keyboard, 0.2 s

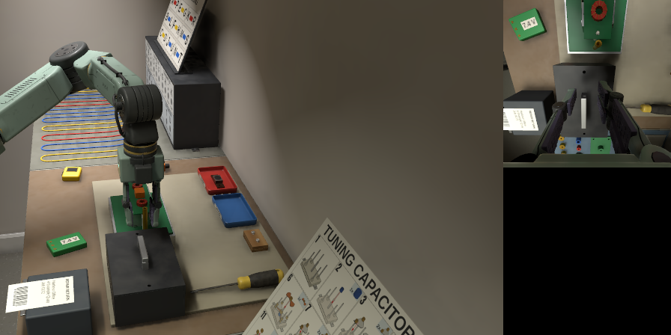R -184 600 934, -1 100 1, 95 0 31, 36. Base. Camera 750, 3 45 89, 100 -7 0

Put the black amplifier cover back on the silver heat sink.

> d9 f1 s41
